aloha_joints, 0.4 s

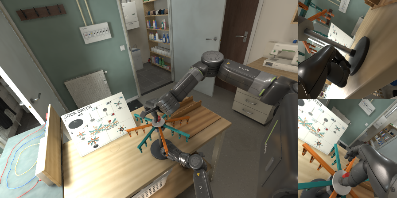R joints 104 17 -103 100 52 -96 109, 533 -63 277, 23 -11 -97, 87 -43 26, 58, tips 14 6 124, 24 79 125, 7 79 125, -10 40 66, -21 39 60. L joints 14 6 -58 94 -52 -58 46, 459 -30 20, 63 22 -74, -75 41 -52, 0, tips 21 -44 80, 17 -51 125, 6 -43 75, -10 -40 66, -22 -38 60. Torso joints 389. Base. Camera 168 351 758, 55 -62 -56, -81 -57 -15
[0.245, 0.103, -1.017, 1.635, -0.901, -1.018, 0.796, 0.00, 0.021, -0.044, 0.080, 0.017, -0.051, 0.125, 0.006, -0.043, 0.075, -0.010, -0.040, 0.066, -0.022, -0.038, 0.060, 1.813, 0.295, -1.803, 1.739, 0.915, -1.670, 1.902, 0.60, 0.014, 0.006, 0.124, 0.024, 0.079, 0.125, 0.007, 0.079, 0.125, -0.010, 0.040, 0.066, -0.021, 0.039, 0.060, 0.389, 0.000, 0.000, 0.000]

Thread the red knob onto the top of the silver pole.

[0.242, 0.105, -1.017, 1.620, -0.894, -1.017, 0.798, 0.00, 0.021, -0.045, 0.080, 0.018, -0.047, 0.123, 0.006, -0.043, 0.076, -0.010, -0.040, 0.066, -0.022, -0.038, 0.060, 1.822, 0.373, -1.823, 1.766, 0.899, -1.626, 1.871, 0.50, 0.016, 0.017, 0.125, 0.024, 0.079, 0.125, 0.007, 0.078, 0.125, -0.010, 0.040, 0.066, -0.021, 0.039, 0.060, 0.389, 0.000, 0.000, 0.000]
